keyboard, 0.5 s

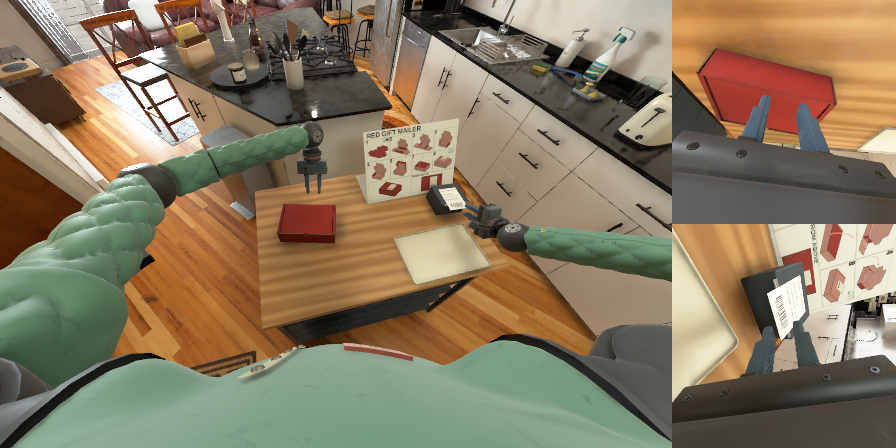R 502 669 534, -15 47 87, -8 -88 46, 24. L -92 655 628, -1 91 -42, 100 0 -2, 34. Base. Head -3 54. Camera 778, 0 82 58, 100 0 0

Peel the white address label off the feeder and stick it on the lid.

R> a7 f14 w33 x8
